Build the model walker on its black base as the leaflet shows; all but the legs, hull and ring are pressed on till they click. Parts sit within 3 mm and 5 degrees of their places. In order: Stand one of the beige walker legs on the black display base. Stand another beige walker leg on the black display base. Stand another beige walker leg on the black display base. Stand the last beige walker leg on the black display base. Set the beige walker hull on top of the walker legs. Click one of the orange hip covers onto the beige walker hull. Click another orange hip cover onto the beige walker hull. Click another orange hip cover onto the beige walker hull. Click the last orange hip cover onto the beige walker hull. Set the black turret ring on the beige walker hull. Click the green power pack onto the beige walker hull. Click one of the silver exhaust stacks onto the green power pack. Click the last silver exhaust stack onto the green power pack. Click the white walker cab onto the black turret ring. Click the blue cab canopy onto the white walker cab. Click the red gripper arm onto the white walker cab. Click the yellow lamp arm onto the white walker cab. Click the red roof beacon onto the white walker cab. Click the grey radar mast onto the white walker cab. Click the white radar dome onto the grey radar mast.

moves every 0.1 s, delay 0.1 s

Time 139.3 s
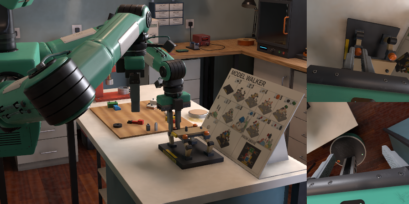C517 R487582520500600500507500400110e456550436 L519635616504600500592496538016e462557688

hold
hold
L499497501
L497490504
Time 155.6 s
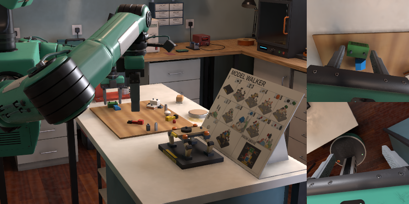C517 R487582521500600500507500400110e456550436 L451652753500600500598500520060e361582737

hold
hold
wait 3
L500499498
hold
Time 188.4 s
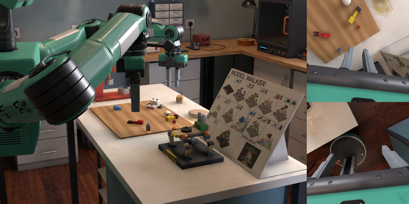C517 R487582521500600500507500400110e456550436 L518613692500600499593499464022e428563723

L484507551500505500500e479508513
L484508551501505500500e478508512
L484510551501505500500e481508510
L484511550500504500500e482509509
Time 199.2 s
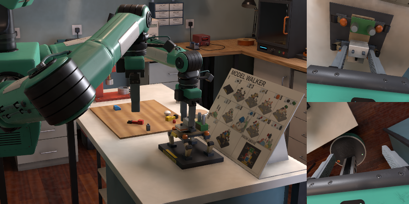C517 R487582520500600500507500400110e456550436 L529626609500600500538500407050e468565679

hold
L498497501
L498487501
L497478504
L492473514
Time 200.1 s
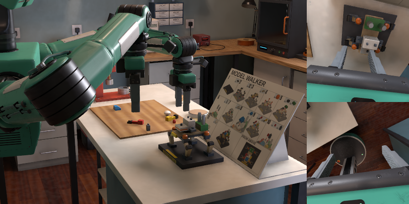C517 R487582520500600501507501400110e456550436 L522614622501600500538500407050e459560694

L473495549e468497539
L472496549e466501538
L472498550e464505537
L472499550e463506534
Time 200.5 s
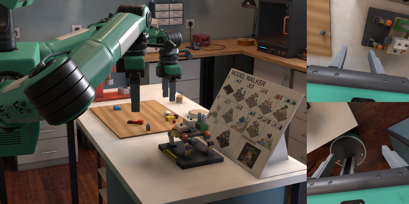C517 R487582520500600501507501400110e456550436 L511612643501600500538500407050e444560711

L472500549e462507531
L472501549e460507529
L473502549e460509526
L473502549e458508524
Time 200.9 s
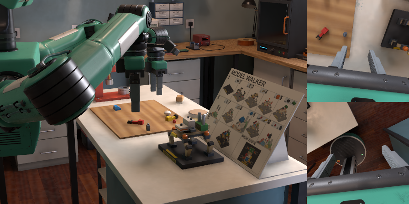C517 R487582521500600500507500400110e456550436 L500612664501600500538500407050e426563725

L473503549e458509521
L472504548e457511519
L473506548e457510516
L473507548
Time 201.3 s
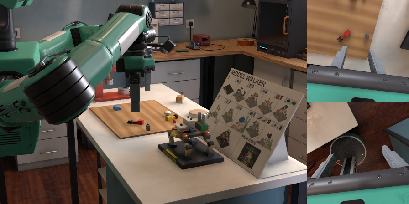C517 R487582521500600500507500400110e456550436 L489614685501600500538500407050e406567734

L473507548
L473509547
L474510547
L474512547
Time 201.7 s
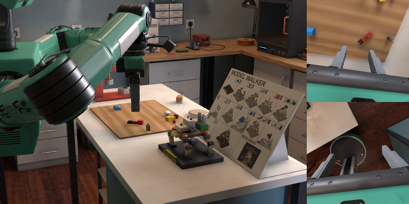C517 R487582521500600500507500400110e456550436 L477618706500600500538500407050e388573738

L474514546
L474516546
L475519545
L477522541
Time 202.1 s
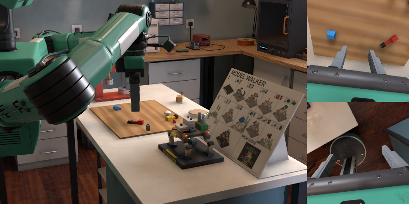C517 R487582521500600500507500400110e456550436 L467625726500600500538500407050e373578738

L479525537
L483527529
L487527521
L492525513
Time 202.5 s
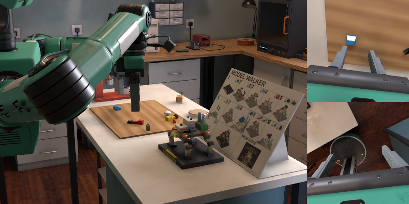C517 R487582521500600500507500400110e456550436 L459637741500600500538500407050e365580738

L496522506
L498517502
L499511500
L499505499
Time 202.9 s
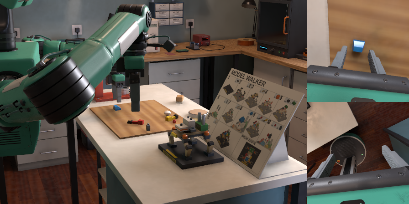C517 R487582521500600500507500400110e456550436 L457646744500600500538500407050e365581737

hold
hold
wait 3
L500498498
hold
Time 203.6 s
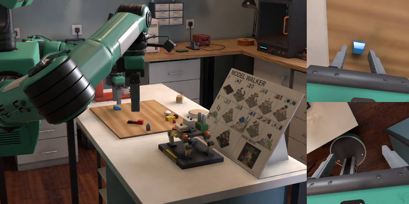C517 R487582521500600500507500400110e456550436 L457647744500600501538500407050e365581737

hold
L500500499500500500494
L499504499
L499509498500499500500
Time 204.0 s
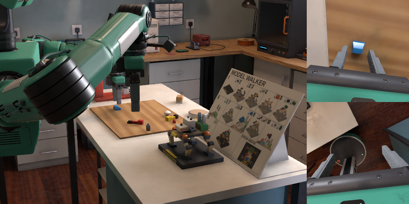C517 R487582521500600500507500400110e456550436 L457647744500600500538500407044e365581738

L499514498
L499515499
L499512500
L499507499
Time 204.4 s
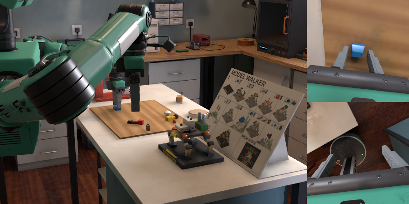C517 R487582521500600500507500400110e456550436 L457653743500600500539500408044e366581738

L499503499
L499500499500500500500
hold
hold
L500499499500500500460
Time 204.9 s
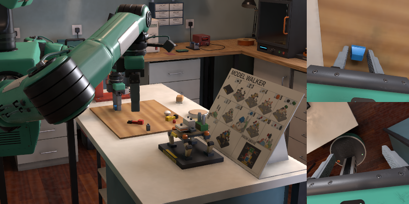C517 R487582521500600500507500400110e456550436 L457654743500600500539500408044e366581738

L500499499500500500460
L499499500500500500460
hold
L499497499
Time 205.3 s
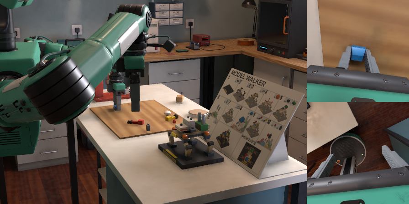C517 R487582521500600500507500400110e456550436 L457654743500600500539500408031e366581738

L500488498
L501477496500499500500
L504467490500496500500
L507461484500492500500
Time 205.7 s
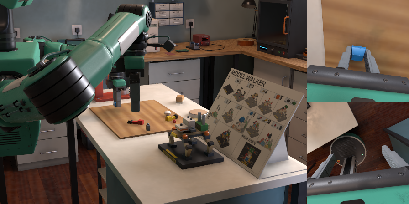C517 R487582521500600500507500400110e456550436 L458646742500600500541500409031e366581738

L509465479500487500500
L510472477500483500500
Re501500501 L511477476500481500500e514493501
L511480475500480500500
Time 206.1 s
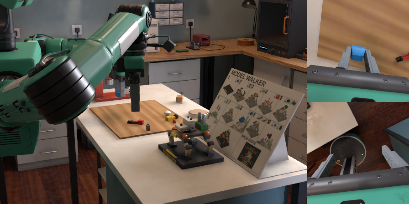C517 R487582521500600500507500400110e456550436 L463634732500600500561500421031e369579738

L512481475500481500500
L511485474500481501500
L512486472500481500500
L512487472500481500500
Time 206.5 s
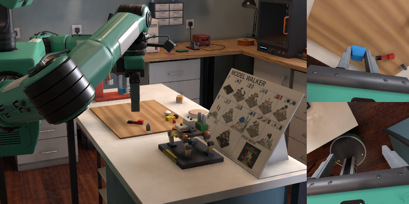C517 R487582521500600500507500400110e456550436 L468627721500600500581500441031e376577738

L513487472500480500500
L513488471500480500500
L513490471500481500500
L513490472500481500500
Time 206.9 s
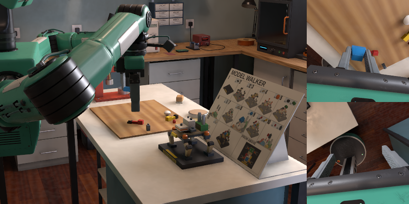C517 R487582521500600500507500400110e456550436 L474622709500600500594500467031e386574738

L513491471500480500500e524489497
L512492471500480499500e524490496
L513492471500481499500e526492495
L513493471500481500500e526493495
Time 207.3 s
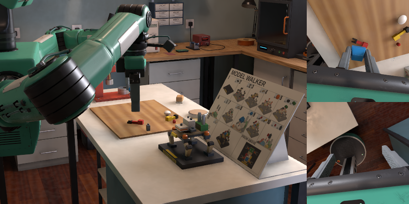C517 R487582521500600500507500400110e456550436 L480619697500600501600500496031e395570736

L513493471500481500500e526491494
L513494470499481500500
L513495471499480500500
L513495471500480500500
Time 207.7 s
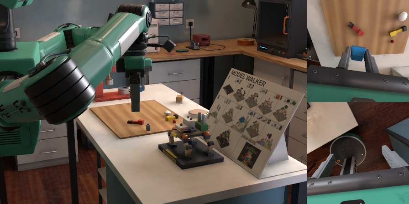C517 R487582521500600500507500400110e456550436 L486617684500600500597500525031e407567733

L513495471500481500500
L513496471500481499500
L514496471500480499500
L513496470500481500500e528491486
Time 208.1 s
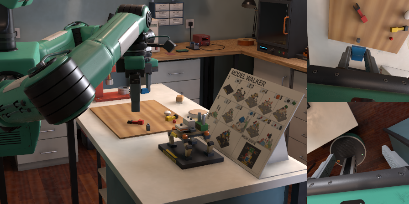C517 R487582521500600500507500400110e456550436 L492615672500600500586499552031e418565729

L513497470500481500500e527489485
L514497471500481499500
L513498471500480500500
L513498471499481500500
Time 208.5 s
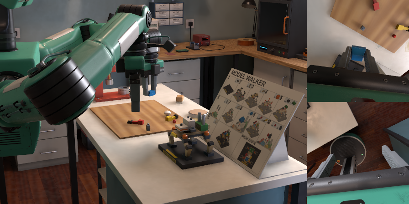C517 R487582521500600500507500400110e456550436 L498614659500600501567499574031e429561722

L513498471499481499500
L513499471500481499500
L513499471500480500500e525493479
L514499471500480500500e524491478
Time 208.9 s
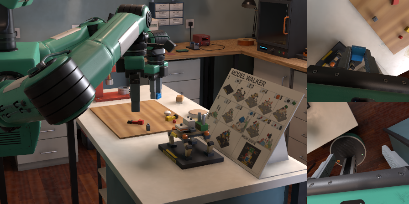C517 R487582521500600500507500400110e456550436 L504614646500600500543500590031e440558714

L513499471500481500500
L513500470500481499500
L513501471499481499500
L513501472499481499500
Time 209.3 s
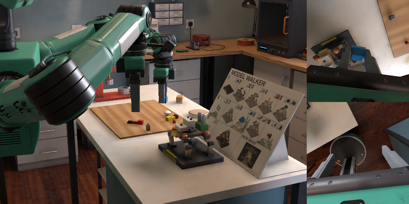C517 R487582520500600500507500400110e456550436 L510614633501600500516500599031e449556704

L513501472500481500500
L513502471500481500500
L513503471500481499500e519497473
L513504472500481499500e518497473
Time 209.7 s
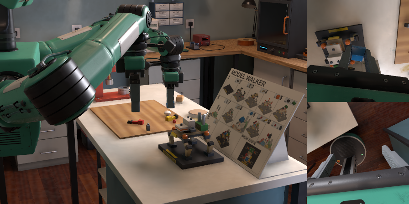C517 R487582520500600500507500400110e456550436 L516616621500600500487500599031e458555693

L513505472499481500500e518499472
L512507472499483500500
L510509477500489499500
L508510484500494499500
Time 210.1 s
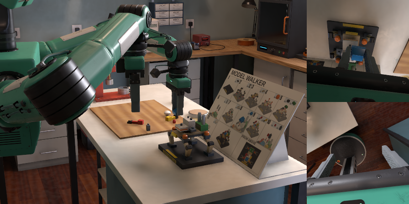C517 R487582520500600500507500400110e456550436 L522619609500600500464500593031e464555682

L504510491
L501509496
L499506499
L499503501
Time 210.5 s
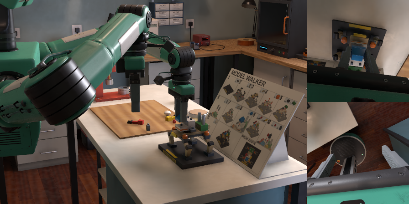C517 R487582520500600500507500400110e456550436 L523623606501600500462500593031e466558680

L499501501
hold
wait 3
L498499502
hold
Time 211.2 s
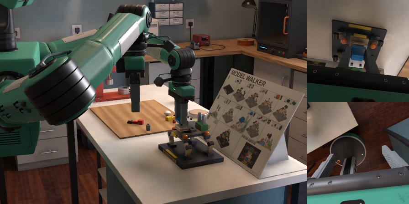C517 R487582520500600500507500400110e456550436 L523624606501600500463500593031e466558680

hold
hold
L499500501
L500501501
L501502502500499500500
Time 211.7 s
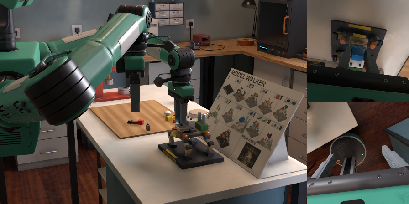C517 R487582520500600500507500400110e456550436 L523624607501600500463500593031e466558680

L501502501
L500502501
L499502501
L498503501
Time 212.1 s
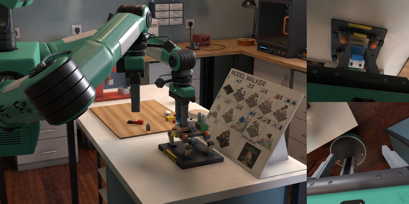C517 R487582520500600500507500400110e456550436 L524625607501600500462500592031e467559680

L498504501
L499505501
L499505501
L499504500
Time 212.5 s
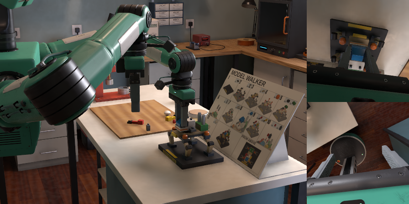C517 R487582520500600500507500400110e456550436 L524627607501600500462500592031e467560680

L499507500
L499509500
L499511501
L499512501
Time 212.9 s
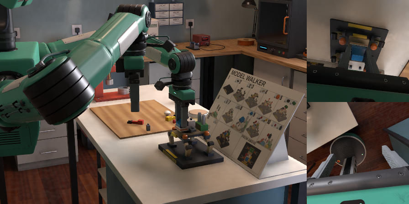C517 R487582520500600500507500400110e456550436 L524627607501600500462500592031e467560680

L499500501
hold
hold
hold
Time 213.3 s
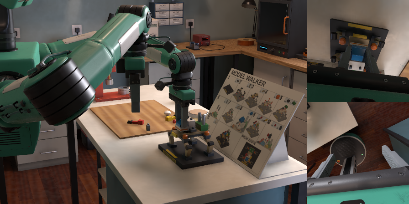C517 R487582520500600500507500400110e456550436 L524627607501600500462500592031e467560680

L499500500500500500500
hold
L499500501500500500510
L498500501500500500509
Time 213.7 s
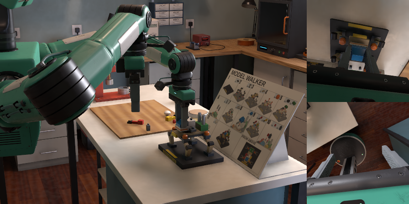C517 R487582520500600500507500400110e456550436 L524627607501600500462500592037e467560680

hold
hold
L499495501
L498485502
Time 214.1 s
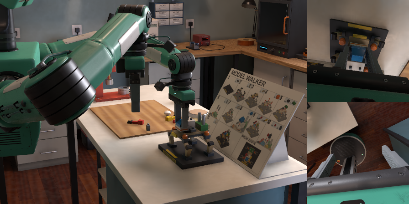C517 R487582520500600500507500400110e456550436 L524627607501600500462500592040e467560680

L495476508500499500500
L490471519500496500500
L485472531500493500500e482485525
L481478542500489500500e476487533
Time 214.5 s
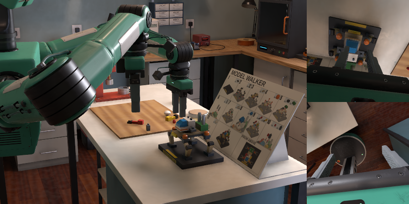C517 R487582520500600501507501400110e456550436 L521616614501600500457500590040e462555687

L478485548500485500500e471491538
L476493550500484500500e469497539
L476497551500485501500e467501539
L476502551500485501500e466505537
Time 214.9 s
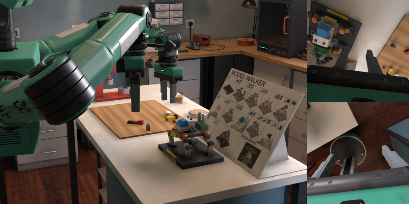C517 R487582520500600501507500400110e456550436 L511612635501600500438501578040e448552704

L476505551500484500500e464506535
L476509550500484500500e463509533
L477511550500485500500e463510530
L477514550500485501500e463511527
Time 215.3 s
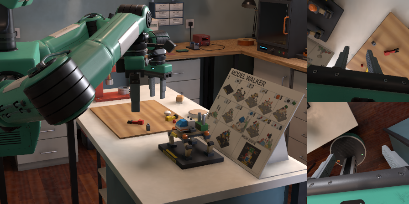C517 R487582521500600500507500400110e456550436 L502616657502600500421501562040e431556719

L478517548500485501500
L478521546500485500500
L479524544501485500500
L480528541501485500500
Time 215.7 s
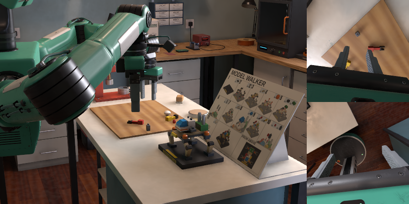C517 R487582521500600500507500400110e456550436 L493625677501600500410501543040e415562730

L484530535500487500500e474514512
L487531527500492500500e481511508
L491530519500496500500
L494526510500498500500
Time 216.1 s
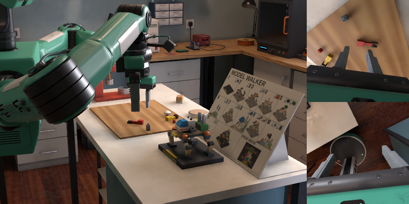C517 R487582521500600500507500400110e456550436 L487638690501600500405501530040e406568734

L497521505
L498516502
L499511500
L499504499
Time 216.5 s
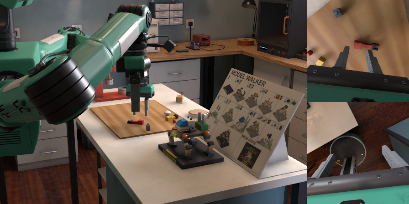C517 R487582521500600500507500400110e456550436 L487646691501600500404501530040e406571734

hold
L499499500
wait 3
L500499499
hold
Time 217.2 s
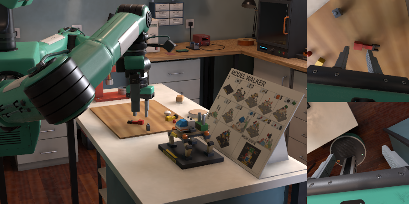C517 R487582521500600500507500400110e456550436 L487646691501600500404501530040e406571734

L499499499
hold
hold
L499503500500499500494
L499507500
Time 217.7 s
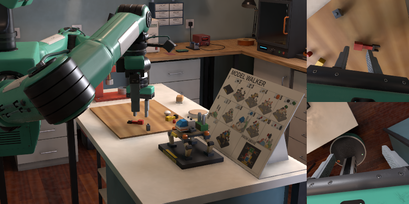C517 R487582521500600500507500400110e456550436 L487647691501600500404501529035e406571734

L499510500
L499510500
L500508499
L500505499
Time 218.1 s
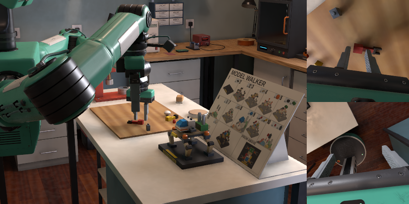C517 R487582521500600500507500400110e456550436 L487651691501600500404501529034e407573734

hold
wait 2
L499499500500500500466
hold
hold
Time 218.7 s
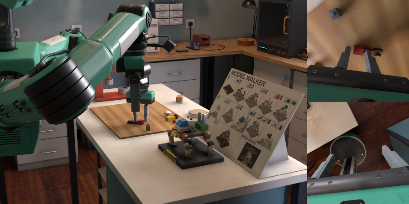C517 R487582521500600500507500400110e456550436 L487652691501600500404501529024e407573734

hold
L499494499
L499484499
L501473497e500488499
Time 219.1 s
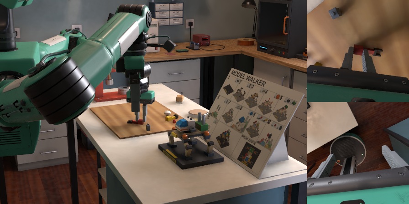C517 R487582521500600500507500400110e456550436 L487650691501600500404501529021e407572734

L503465493500499500500
L506459487501497500500
L511457479501494500500
L515459472500491500500
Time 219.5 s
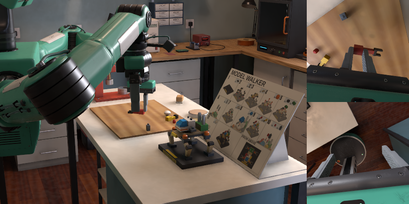C517 R487582521500600500507500400110e456550436 L489635687501600501403501526021e410566732

L518464467500488501500e531480485
L520469462500487500500e535479481
L522474459500488500500e537481478
L523480458500488500500e538485476
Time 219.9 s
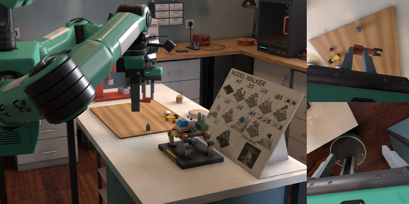C517 R487582521500600500507500400110e456550436 L497621672501600501400500509021e424557725

L524483456500488500500e539486473
L524488455500488499500e539488470
L525491455500488499500e538491468
L525494455499488499500e536492466
